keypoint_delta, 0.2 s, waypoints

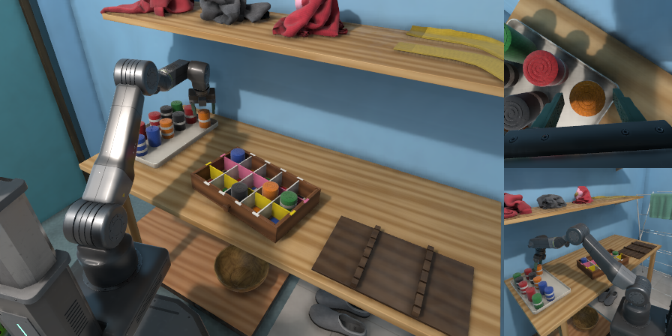R -211 687 1350, -4 94 34, 99 0 11, 74. Base. Camera 768, 0 60 80, 100 -1 0

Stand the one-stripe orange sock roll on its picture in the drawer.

R500500500537500504462500496 B500500500
